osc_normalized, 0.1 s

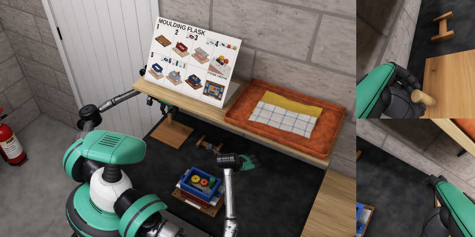R 499 -299 1033, -1 0 -100, 100 1 -1, 96, tips 15 -36 106, 21 129 107, 4 130 108, -13 131 104, -30 124 85. L 643 300 866, 0 -1 -100, -71 71 -1, 25, tips 15 -26 124, 21 -67 126, 4 -66 126, -13 -66 122, -28 -68 109. Base. Camera -213 -769 2186, 46 54 -70, 73 -68 -4

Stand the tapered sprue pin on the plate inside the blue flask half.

[0.000, 0.000, 0.000, 0.000, 0.000, 0.000, -0.99, 0.000, 0.000, 0.000, 0.000, 0.000, 0.000, 0.000, 0.000, 0.000, 0.000, 0.000, 0.000, 0.000, 0.000, 0.000, 0.000, 0.000, 0.000, 0.000, 0.000, 0.000, 0.90, 0.000, 0.000, 0.000, 0.000, 0.000, 0.000, 0.000, 0.000, 0.000, 0.000, 0.015, 0.004, 0.000, 0.000, 0.000, 0.000, 0.000, 0.000]
